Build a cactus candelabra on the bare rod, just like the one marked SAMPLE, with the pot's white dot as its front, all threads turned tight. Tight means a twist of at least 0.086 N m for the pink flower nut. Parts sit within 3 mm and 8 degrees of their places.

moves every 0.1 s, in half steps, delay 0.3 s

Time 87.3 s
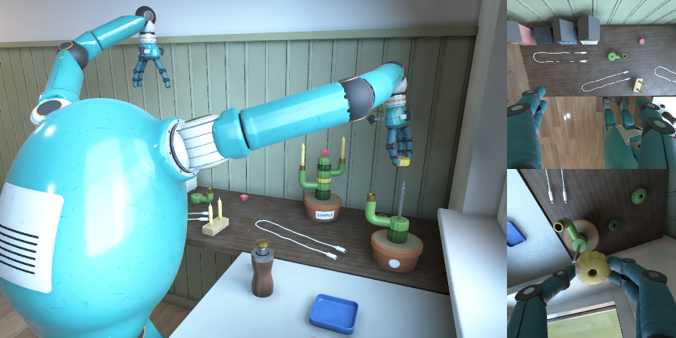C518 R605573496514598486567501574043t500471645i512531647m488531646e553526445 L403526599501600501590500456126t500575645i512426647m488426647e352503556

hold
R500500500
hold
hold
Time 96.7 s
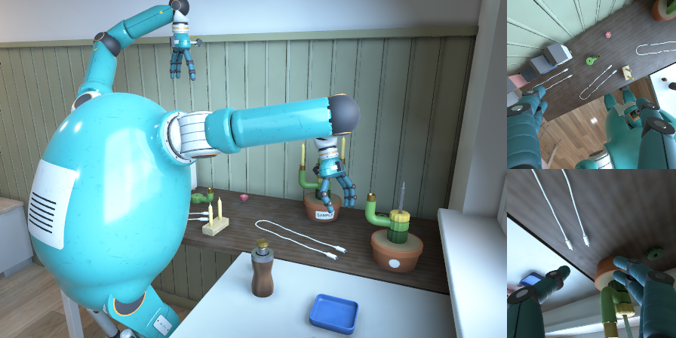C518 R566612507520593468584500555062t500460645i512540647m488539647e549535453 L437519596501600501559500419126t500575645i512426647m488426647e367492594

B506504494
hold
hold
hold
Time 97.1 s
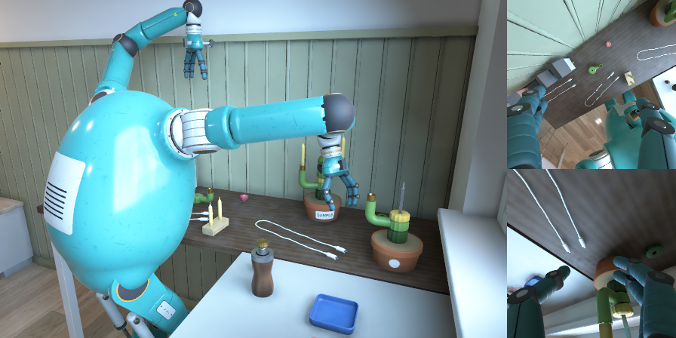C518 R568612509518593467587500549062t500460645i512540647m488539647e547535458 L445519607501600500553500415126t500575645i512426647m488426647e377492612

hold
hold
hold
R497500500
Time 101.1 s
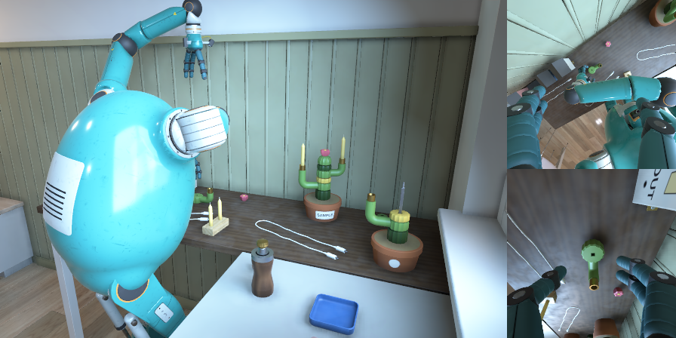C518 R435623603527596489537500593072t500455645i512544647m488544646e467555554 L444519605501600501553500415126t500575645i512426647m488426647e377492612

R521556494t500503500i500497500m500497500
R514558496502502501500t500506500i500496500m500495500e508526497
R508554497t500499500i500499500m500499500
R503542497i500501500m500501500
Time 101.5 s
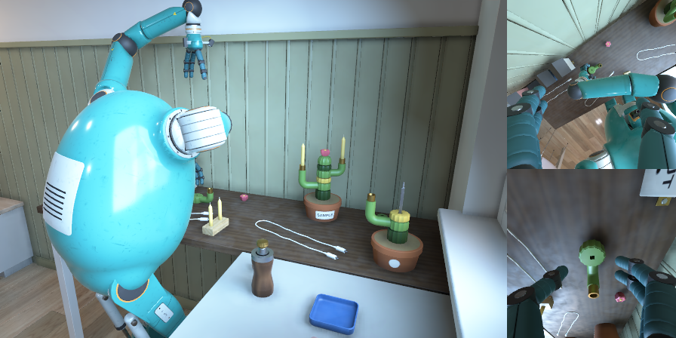C518 R438631602527596489537500593066t500458645i512542647m488542646e469558553 L444519605501600501553500415126t500575645i512426647m488426647e377492612

R500528500i500501500m500502500
R500514500
hold
hold
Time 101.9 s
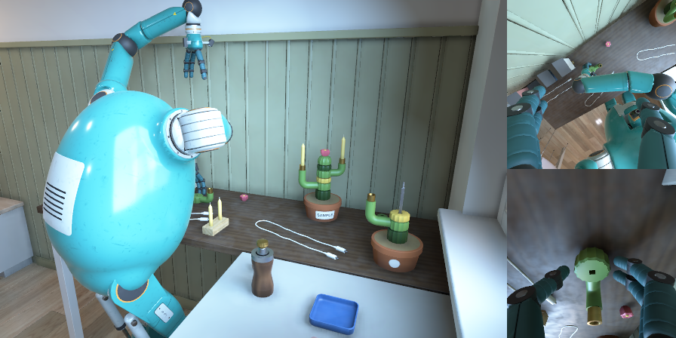C518 R440641601527596489538500593065t500459645i512540647m488540646e470564552 L444519605501600501553500415126t500575645i512426647m488426647e377493612

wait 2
Rt500509500i500492500m500492500
Rt500512500i500488500m500488500
Rt500512500i500488500m500488500
Rt500504500i500497500m500497500
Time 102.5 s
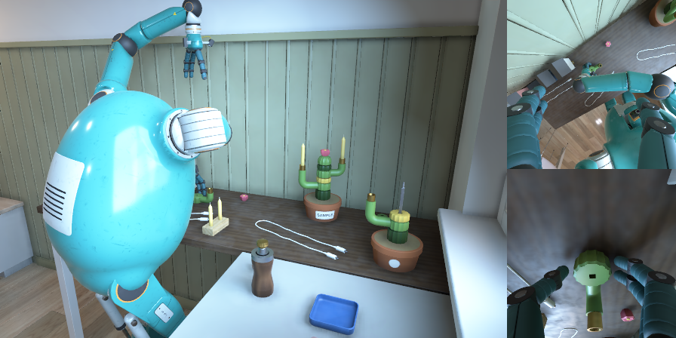C518 R440642601527596489538500593065t500458645i512541647m488541646e469565552 L444519605501600501553500415126t500575645i512426647m488426647e377492612

Rt500507498i500495498m500496499
Rt500518495i500486496m500488497
Rt500528490i500478493m500479494
Ri500478494
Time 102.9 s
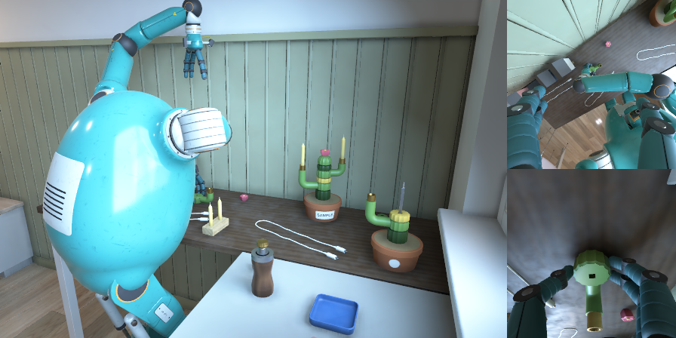C518 R440642601527596489538500593048t500467646i512532647m488532647e470565552 L444519605501600501553500415126t500575645i512426647m488426647e377493612

R500490500t500528490i500476494m500478494
R503470500
R511448494
R529430483
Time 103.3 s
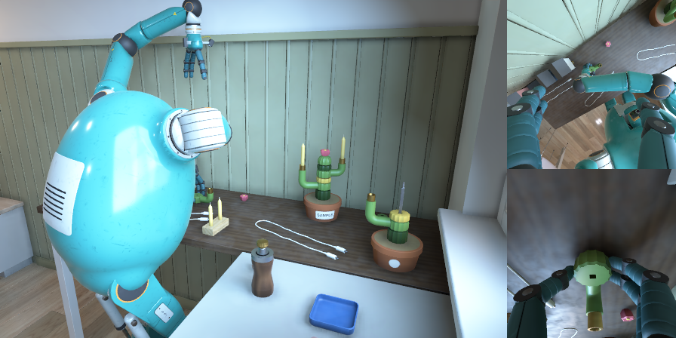C518 R440642601527596489538500593044t500470645i512531646m488531646e470565552 L444519605501600501553500415126t500575645i512426647m488426647e377493612

R548424470e582448498
R567428457e597448487
R579432450e605452475
R584430446e603452465
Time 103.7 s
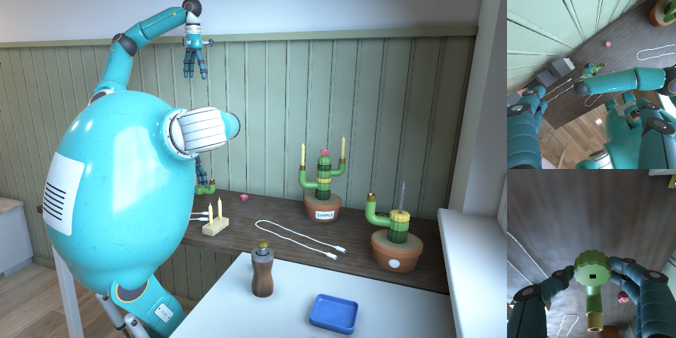C518 R444630599527596490538499593044t500470645i512531646m488530646e477559553 L444519605501600501553500415126t500575645i512426647m488426647e377493612

R586430445497500500500e598454458
R587430446e593454452
R589432445
R587430446498500499500
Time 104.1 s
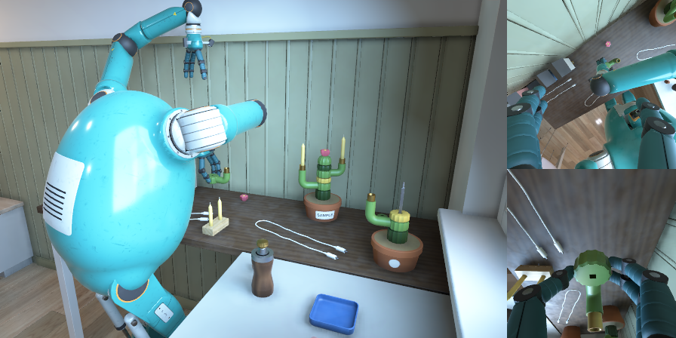C518 R461615588527596490538499593044t500470645i512531646m488530646e499548548 L444519605501600501553500415126t500575645i512426647m488426647e377492612

R587428443e569436430
R587430443e563428422
R587430446e559440418
R586432445e554456414
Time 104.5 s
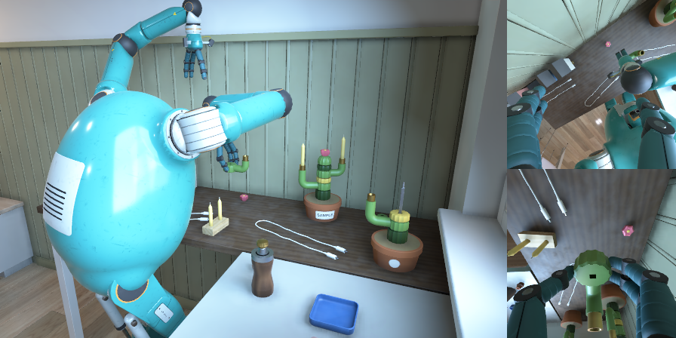C518 R480600576527596490537499593044t500470645i512531646m488530646e519539536 L444519605501600501553500415126t500575645i512426647m488426647e377493612

R586430445498500499500e547458411
R587428446e536442401
R587438443e529454403
R593440443e529470398
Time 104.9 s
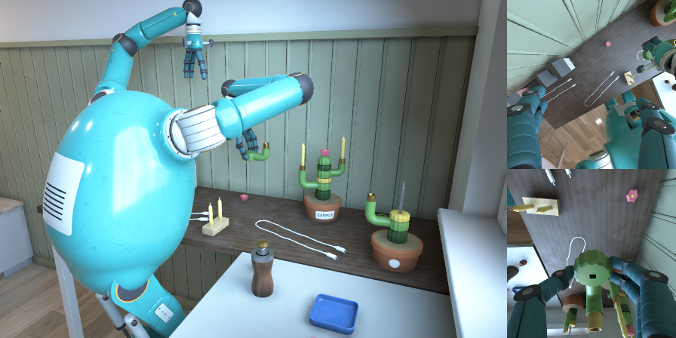C518 R498584564526596490537499593044t500470645i512531646m488530646e532526518 L444519605501600501553500415126t500575645i512426647m488426647e377493612

R595454440
R600464438498500499500
R602474435
R603484434
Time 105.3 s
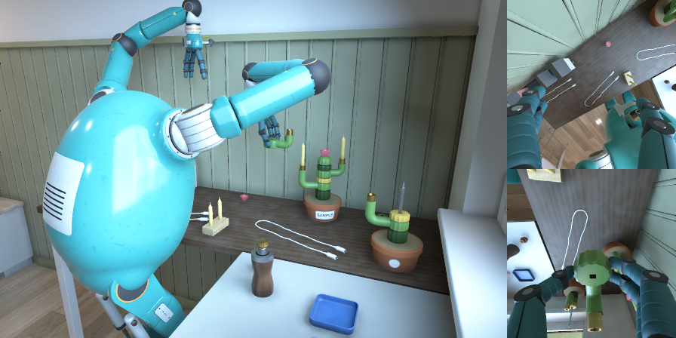C518 R518571552526596490537499593044t500470645i512531646m488530646e540517496 L444519605501600501553500415126t500575645i512426647m488426647e377492612

R603494434
R603504434e499510411
R603510434500498497500e493510420
R603510434e491512428
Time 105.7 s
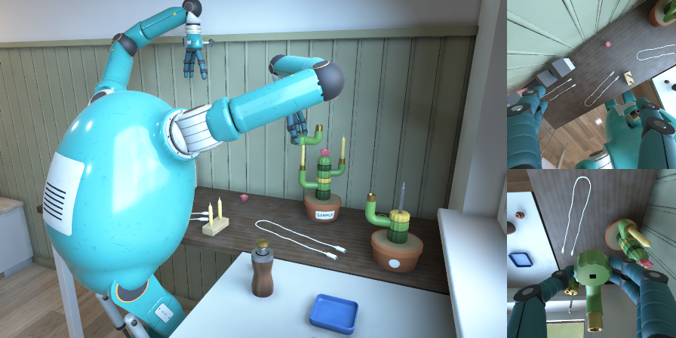C518 R540566538526596490537500593044t500470645i512531646m488530646e544518475 L444519605501600501553500415126t500575645i512426647m488426647e377493612

R602512433e490514435
R603510434e490510448
R603512434
R603512434
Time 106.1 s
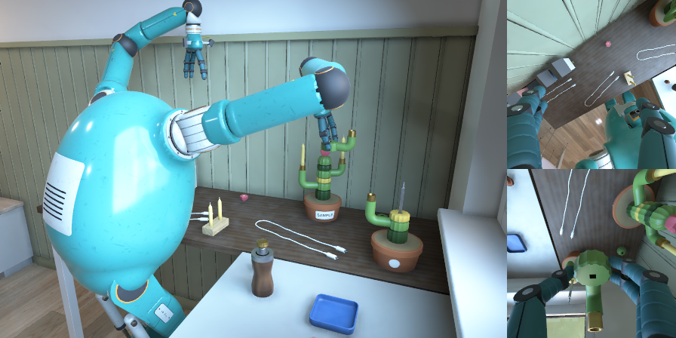C518 R562569523527596490536500593044t500470645i512531646m488530646e543521457 L444519605501600501553500415126t500575645i512426647m488426647e377493612

R601512434
R598512437
R588510442
R575508451
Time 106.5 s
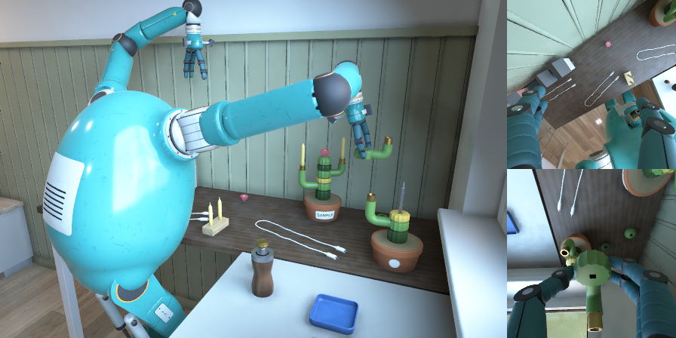C518 R585571509526596490536500593044t500470645i512531646m488530646e541523447 L444519605501600501553500415126t500575645i512426647m488426647e377493612

R557506465
R538504478
R522502487
R508500494
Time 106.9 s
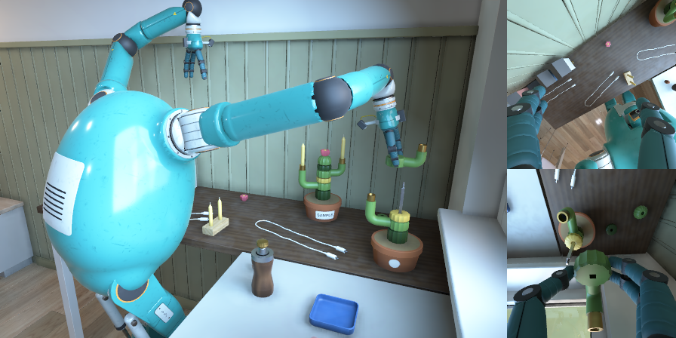C518 R603573497526596490536500593044t500470645i512531646m488530646e541525445 L444519605501600501553500415126t500575645i512426647m488426647e377493612

R501498498498500499500
hold
hold
hold
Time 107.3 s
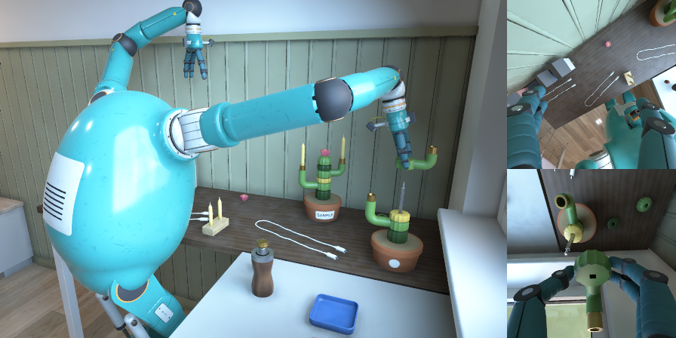C518 R607574495527596490536500593044t500470645i512531646m488530646e541526446 L444519605501600501553500415126t500575645i512426647m488426647e377493612

R493506486
R488512471
R484516457500500497500
R483516453
R486514461
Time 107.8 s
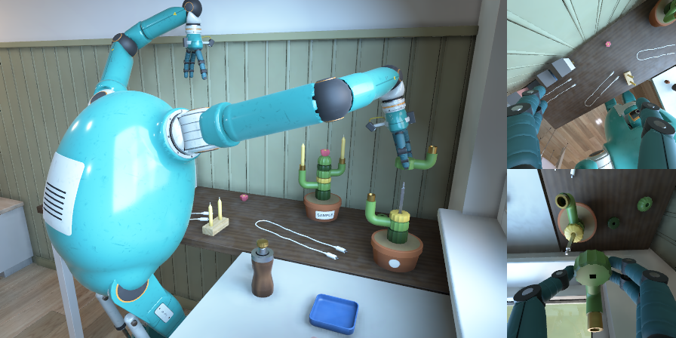C518 R606574494527596489536500593044t500470645i512531646m488530646e541526445 L444519605501600501553500415126t500575645i512426647m488426647e377492612

R490510475
R495506488
hold
hold
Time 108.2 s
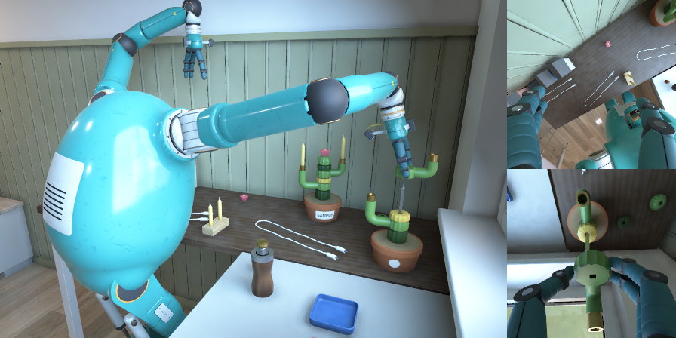C518 R603578485528595490536499593044t500470645i512531646m488530646e537525436 L444519605501600501553500415126t500575645i512426647m488426647e377492612

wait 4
R499502502
R497506503
R497510503
R499510502
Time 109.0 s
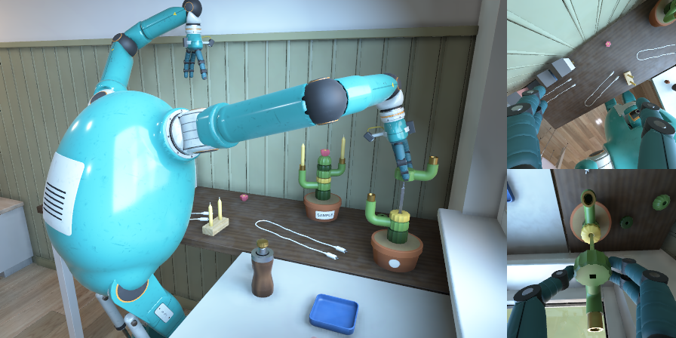C518 R603578483528595489536500593044t500470645i512531646m488530646e536525435 L444519605501600501553500415126t500575645i512426647m488426647e377493612

R500510500
R501510498
R501512498
R500512500
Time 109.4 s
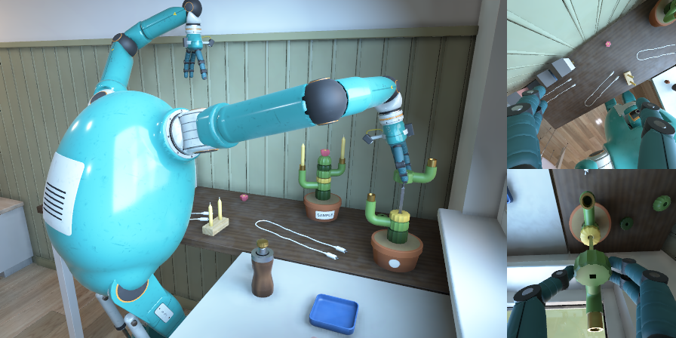C518 R602580484528595489536500593044t500470645i512531646m488530646e536526435 L444519605501600501553500415126t500575645i512426647m488426647e377493612

R500512500
R500510500
R498510499
R498510499
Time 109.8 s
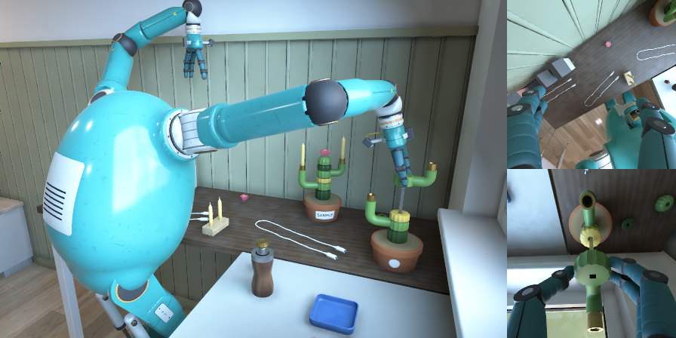C518 R602583484528595489536500593044t500470645i512531646m488530646e536526435 L444519605501600501553500415126t500575645i512426647m488426647e377492612

R500510500
R500510500
R500510500
hold
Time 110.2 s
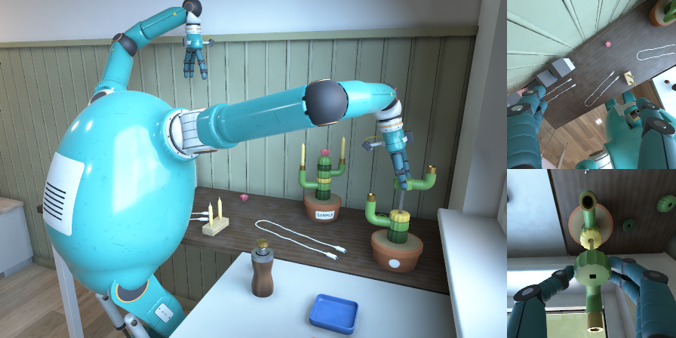C518 R602585483528595489536500593044t500470645i512531646m488530646e536526435 L444519605501600501553500415126t500575645i512426647m488426647e377492612

hold
hold
R500506500
R500518500
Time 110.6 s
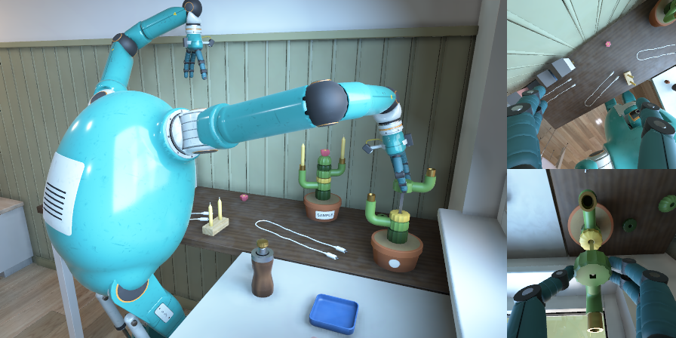C518 R603587483528595489536500593044t500470645i512531646m488530646e536526435 L444519605501600501553500415126t500575645i512426647m488426647e377493612

R498532499500498500500
R498546499
R498552499499498502500
R498552499499496502500
R498544499
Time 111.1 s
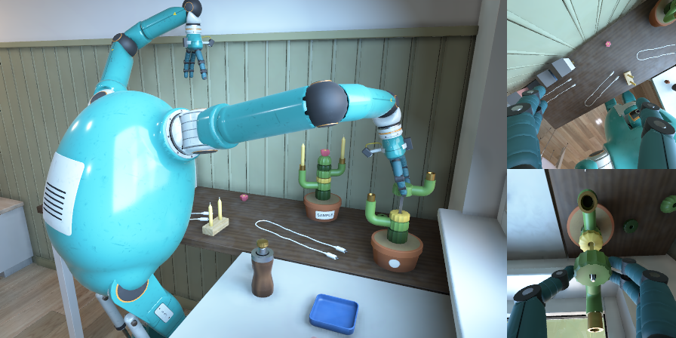C518 R603591483528595490536500593044t500470645i512531646m488530646e536527435 L444519605501600501553500415126t500575645i512426647m488426647e377493612

R498532499
R498520499
R498510499
hold
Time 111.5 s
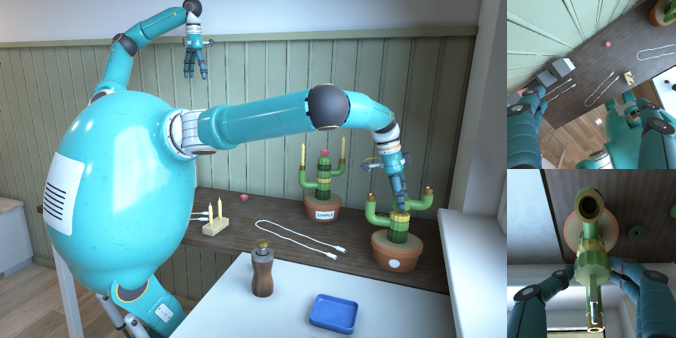C518 R603601483528595490534500594044t500470645i512531646m488530646e537529436 L444519605501600501553500415126t500575645i512426647m488426647e377493612

hold
Rt500522493i500481496m500483496
R498500499t500509498i500493499m500493499
R498498499t500499500i500501500m500501500
Rt500498500i500502500m500502500
R498498499t500497500i500502500m500502500
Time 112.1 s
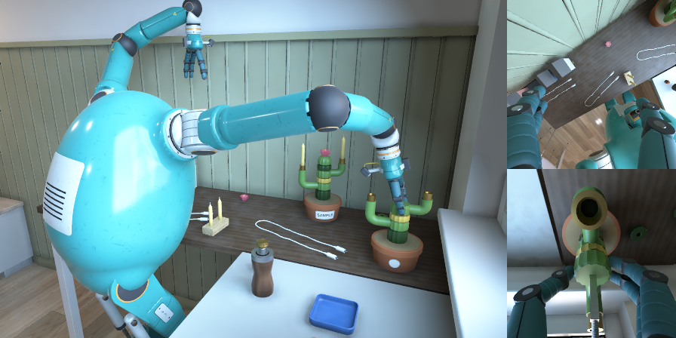C518 R603603483528595490534500594045t500469645i512532647m488531646e538529436 L444519605501600501553500415126t500575645i512426647m488426647e377492612

Rt500496500i500503500m500503500
Rt500493500i500506500m500506500
Rm500506500
Ri500503500m500504500
R500496500t500498501
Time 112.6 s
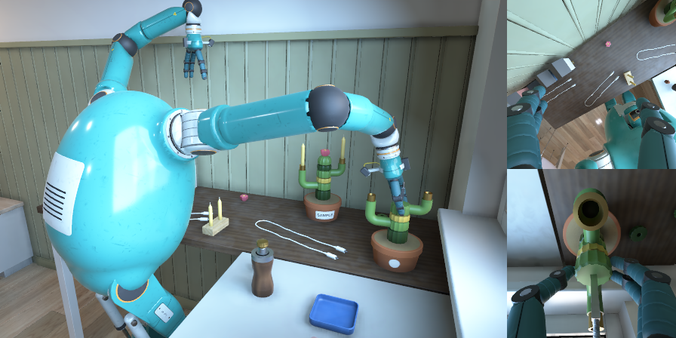C518 R602603483528595490534500594051t500466645i512535647m488534647e538529436 L444519605501600501553500415126t500575645i512426647m488426647e377493612

R500482500
R500460500
R502430501
R503406505t500499500
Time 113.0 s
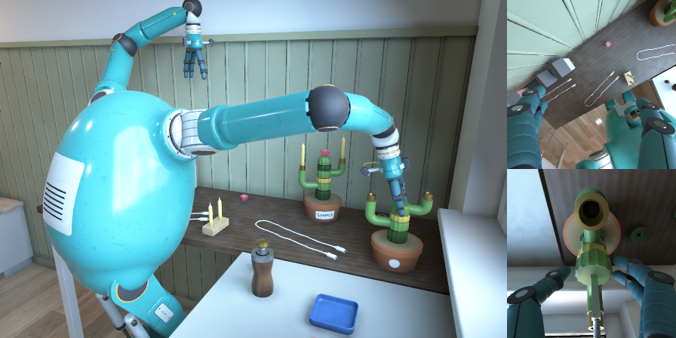C518 R602603483528595490534500594062t500460645i512539647m488539647e538529436 L444519605501600501553500415126t500575645i512426647m488426647e377493612

R509396524500498500500
R517400544500494500500i500501500m500501500
R527420569500492503500
R536446590500490503500t500499500i500502500m500502500
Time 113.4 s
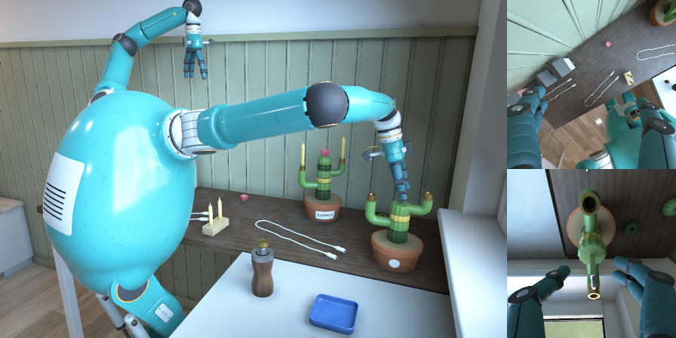C518 R603589483528595490534500594062t500460646i512539647m488539647e536527435 L444519605501600501553500415126t500575645i512426647m488426647e377492612

R537492597502488504500m500501500e535506597
R533536590502486504500t500498500m500502500
R522578562500486503500i500501500m500501500
R513606533500488503500t500498500i500501500m500502500
